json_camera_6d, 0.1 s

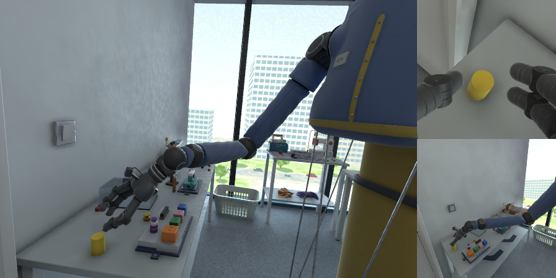R -305 236 607, -74 66 -13, -45 -35 82, 50, tips 0 -37 177, 15 35 178, -15 36 178. Base. Camera 464, 7 -99 -15
{"arm": {"position": [-0.305, 0.236, 0.607], "rotation": [-0.495, -0.666, -0.558, -0.452, -0.351, 0.820], "gripper": 0.050, "thumb": [0.000, -0.037, 0.177], "index": [0.015, 0.035, 0.178], "middle": [-0.015, 0.036, 0.178]}, "base": [0.000, 0.000, 0.000]}

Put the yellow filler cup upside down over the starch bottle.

{"arm": {"position": [-0.318, 0.249, 0.603], "rotation": [-0.535, -0.582, -0.612, -0.504, -0.361, 0.785], "gripper": 0.050, "thumb": [0.000, -0.037, 0.176], "index": [0.015, 0.036, 0.178], "middle": [-0.015, 0.035, 0.178]}, "base": [0.000, 0.000, -0.001]}
